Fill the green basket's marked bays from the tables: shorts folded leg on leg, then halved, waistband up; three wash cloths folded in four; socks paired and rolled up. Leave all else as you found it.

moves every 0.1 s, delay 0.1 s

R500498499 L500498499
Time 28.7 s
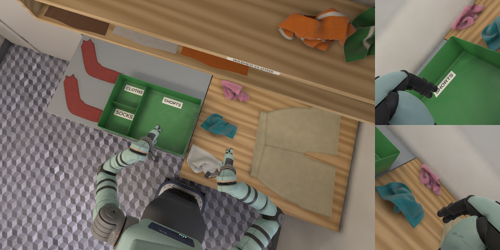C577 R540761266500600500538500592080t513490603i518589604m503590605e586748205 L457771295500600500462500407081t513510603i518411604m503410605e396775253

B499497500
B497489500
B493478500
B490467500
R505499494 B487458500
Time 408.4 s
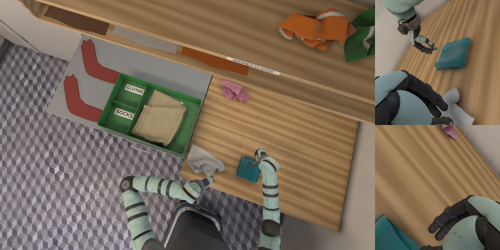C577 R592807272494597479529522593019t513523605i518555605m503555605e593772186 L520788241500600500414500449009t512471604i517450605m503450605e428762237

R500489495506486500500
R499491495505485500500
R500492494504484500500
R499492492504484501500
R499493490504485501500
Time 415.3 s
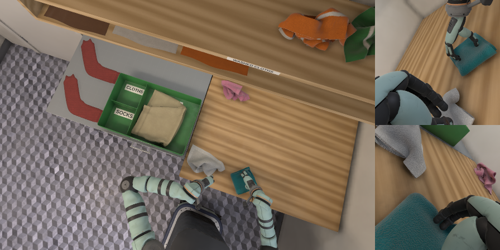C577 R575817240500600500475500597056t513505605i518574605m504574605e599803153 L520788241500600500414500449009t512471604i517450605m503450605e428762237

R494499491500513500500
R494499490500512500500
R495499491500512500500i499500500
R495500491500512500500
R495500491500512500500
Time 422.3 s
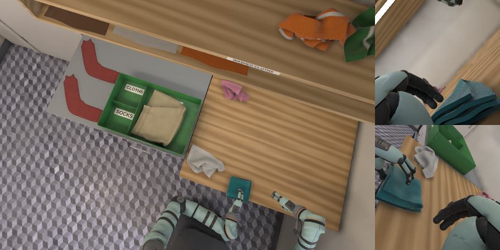C577 R610789216500600500434500575056t512504604i518573605m503574605e623788142 L566816222522577560473564428038t512487604i517435606m503436605e482800211

Lt500490500i500511500m500511500
Lt500491500i500506500m500506500
Lt500496500i500505500m500504500
Lt500496500
Lt501491497i500509497m500505498
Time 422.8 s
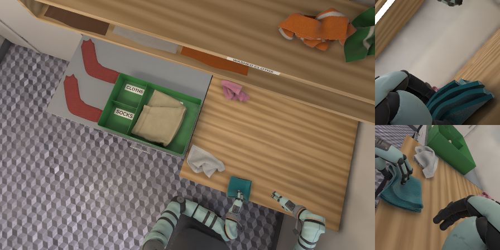C577 R610789216500600500434500575056t512504604i518573605m503574605e623788142 L566816222522577560473564428015t512475605i517447606m503447606e482800211

Lt502481493i500515495m500509497
hold
Lt501489496i499509497m500505498
Lt501492498i499506498m501503499
Lt500494498i499505498m501502499
Lt500496499i500504499m500501500
L499498499t500498500i500503500
L499494500t500498500i500502500m500501500
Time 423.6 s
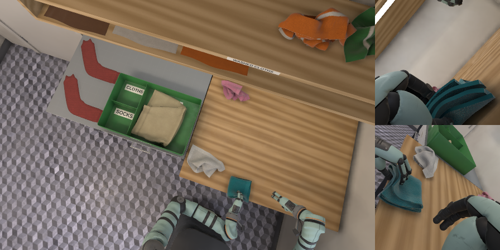C577 R610789216500600500434500575056t512504604i518573605m503574605e623788142 L566816222522577560473564428008t513472604i518451605m504451605e482800211

L499488501
L499485501
L499484502t500497499
L500482503
L500480504t500498500e504494505
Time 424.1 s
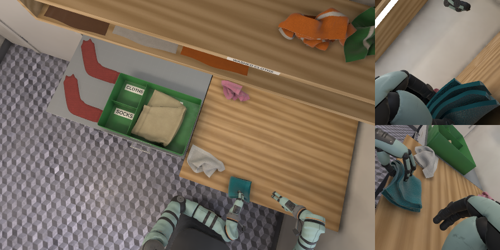C577 R610789216500600500434500575056t512504604i518573605m503574605e623788142 L566810222522577560473564428010t513474605i518451606m504451605e483800211

L499478505500499500500e504493506
L498476507499499500500e504493506
L498475508498500501500
L498474510497500501500
L497473512
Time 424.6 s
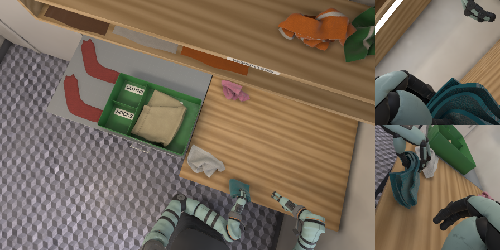C577 R610789216500600500434500575056t512504604i518573605m503574605e623788142 L566798226521578559473562426011t513475605i518451606m504451605e485797214

L495473513498500500500
L494474514497500501500e501490511
L493476514497500501500
L491477514497501501500
L488477516497501501500
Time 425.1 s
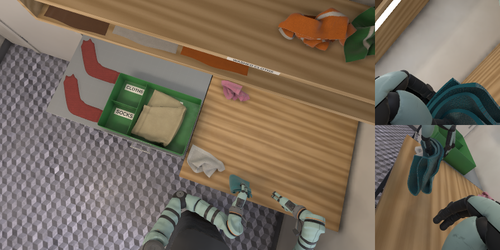C577 R610789216500600500434500575056t512504604i518573605m503574605e623788142 L564785234519582554472557423011t513475605i518451606m504451605e486793218

L486478517497500501500
L485480517497500501500e494492511
L485481516498500501500
L485482515498500501500
L490488510
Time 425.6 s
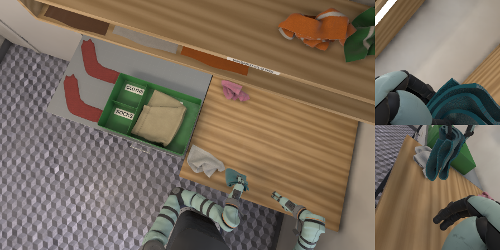C577 R610789216500600500434500575056t512504604i518573605m503574605e623788142 L557774243518586548470552420011t513475605i518451606m504451605e483789223

hold
L498498500500500500500
hold
hold
hold
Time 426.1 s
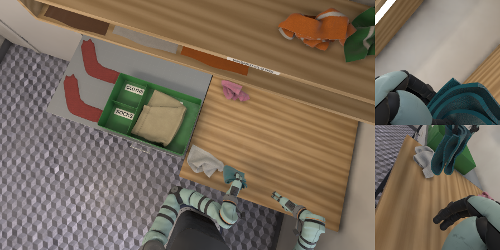C577 R610789216500600500434500575056t512504604i518573605m503574605e623788142 L555771246518586547469550419011t513475605i518452606m504451605e482789224

hold
hold
hold
hold
hold
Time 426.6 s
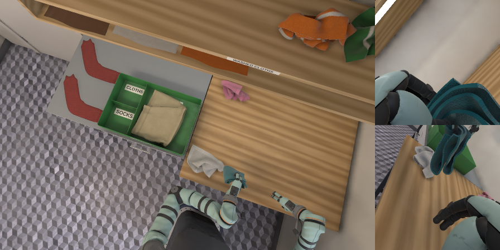C577 R610789216500600500434500575056t512504604i518573605m503574605e623788142 L555771246518586547469550419011t513475605i518452606m504451605e482789224

hold
hold
hold
hold
hold
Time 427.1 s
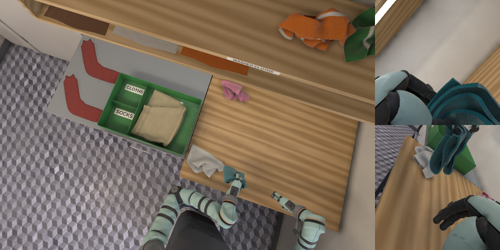C577 R610789216500600500434500575056t512504604i518573605m503574605e623788142 L555771246518586547469550419011t513475605i518452606m504451605e482789224

hold
hold
hold
hold
hold
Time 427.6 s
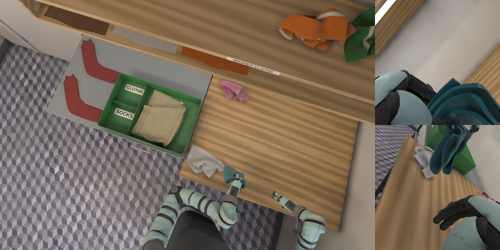C577 R610789216500600500434500575056t512504604i518573605m503574605e623788142 L555771246518586547469550419011t513475605i518452606m504451605e482789224

hold
hold
hold
L489494507
L479490515499500500500
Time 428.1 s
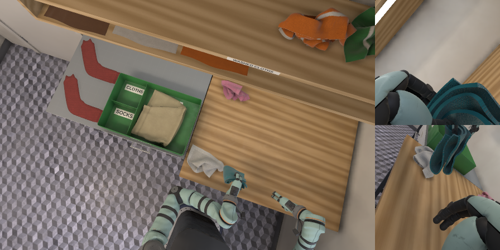C577 R610789216500600500434500575056t512504604i518573605m503574605e623788142 L554771246518586547469550419011t513475605i518452606m504451605e482789224

L475489519e479494512
L473488520e476492514
L471488521499500501500e474493512
L470489521e473493511
L469490522e470493510
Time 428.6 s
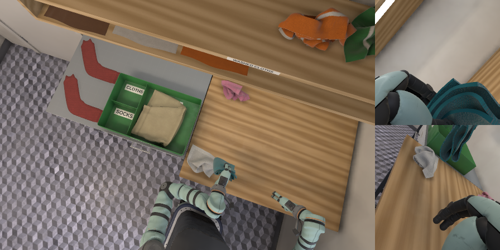C577 R610789216500600500434500575056t512504604i518573605m503574605e623788142 L542766256517587545469549418011t513475605i518452606m504451605e470786229

L468491522499499500500e468493509
L467492522
L467493522
L467494522
L467494522500500501500
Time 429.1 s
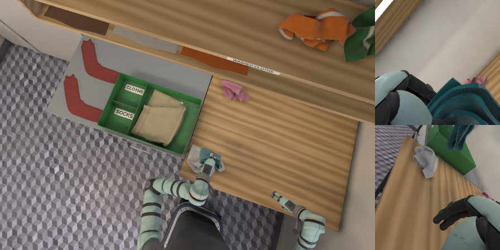C577 R610789216500600500434500575056t512504604i518573605m503574605e623788142 L523762270517588544469548418011t513475605i518452606m504451605e452782233

L467495521
L468495520
L469496519
L470496518
L472497516
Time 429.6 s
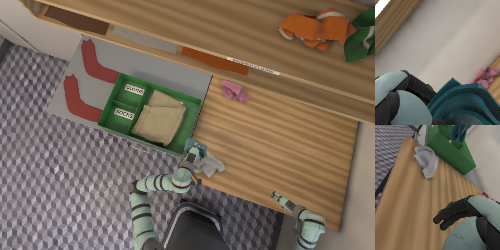C577 R610789216500600500434500575056t512504604i518573605m503574605e623788142 L505760282516588544468547418011t513475605i518452606m504451605e435779232

L476498514
L485498508
hold
hold
hold
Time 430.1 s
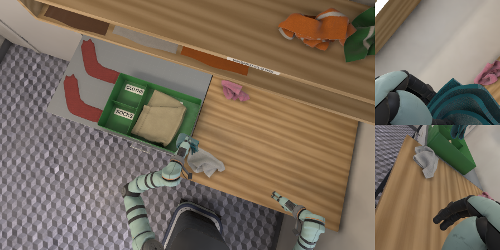C577 R610789216500600500434500575056t512504604i518573605m503574605e623788142 L496760288516588544469547418011t513475605i518452606m504451605e426777229

hold
hold
L500499498
hold
hold
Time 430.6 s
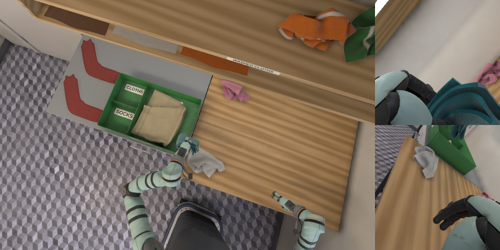C577 R610789216500600500434500575056t512504604i518573605m503574605e623788142 L497760287516588544469547418011t513475605i518452606m504451605e426777229

L500498499
hold
hold
B500501500
B502506500
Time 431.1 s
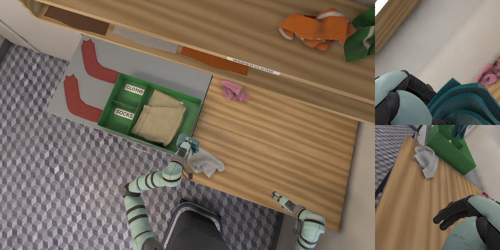C577 R610789216500600500434500575056t512504604i518573605m503574605e623788142 L497760287516588544469547418011t513475605i518452606m504451605e426777229

B505515500
B507523500
B509531500
B512539500
L498499499500500499500 B514545500
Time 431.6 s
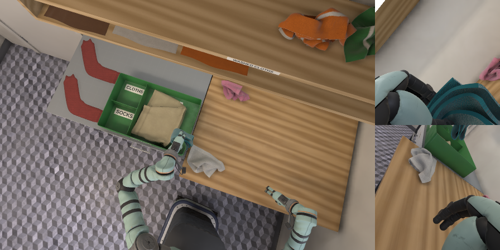C577 R600789224500600500434500575056t512504604i518573605m503574605e615788149 L488760295516588544469547418011t513475605i518452606m504451605e418777235

B516551501
B517556501
B518559500
B519562500
B520565501
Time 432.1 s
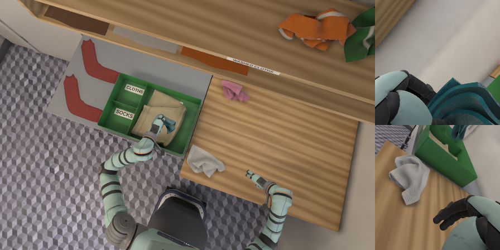C577 R579789242500600500434500575056t512504604i518573605m503574605e592788169 L466760314517588544469547418011t513475605i518452606m504451605e395778255

B520565501
B520564500
B519563500
B518560500
L500497498 B517556500
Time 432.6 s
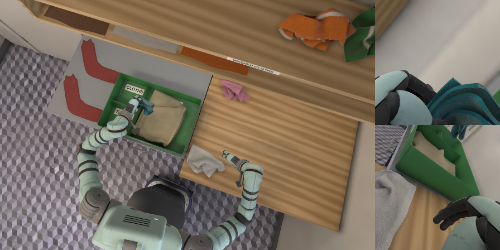C577 R547789270500600500434500575056t512504604i518573605m503574605e563788193 L434760341517588544469547417011t513475605i518452606m504451605e367778280

B516551501
B514545501
B512538500
B510531500
B507524500
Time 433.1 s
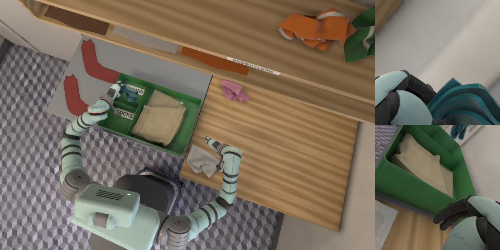C577 R526789287500600500434500575056t512504604i518573605m503574605e541788212 L413760358517588544469547417011t513475605i518452606m504451605e345777298

B504515500
B502507500
hold
hold
hold
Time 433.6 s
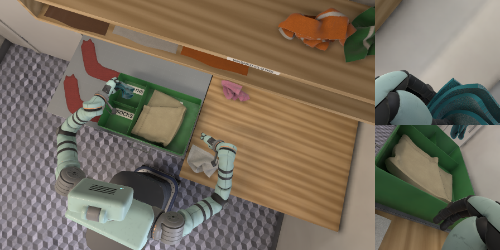C577 R522789290500600500434500575056t512504604i518573605m503574605e535788217 L409760361517588544469547417011t513475605i518452606m504451605e339777303

hold
hold
hold
hold
hold
